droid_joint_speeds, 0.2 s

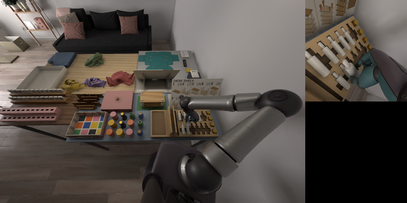R joints 28 63 58 120 93 -79 -43, 386 34 123, -31 2 -95, 50 -85 -18, 10, tips 15 28 124, 15 61 125, 7 45 62, -10 42 56, -22 42 51. Torso joints 797. Camera 7 180 869, 49 20 -84, 38 -92 0

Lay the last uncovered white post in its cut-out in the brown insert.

[-0.04, 0.29, -0.46, -0.23, -0.05, -0.10, -0.07, 1.00, 0.000, 0.000, 0.000, 0.000, 0.000, 0.000, 0.000, 0.000, 0.000, 0.000, 0.000, 0.000, 0.000, 0.000, 0.000, 0.000]
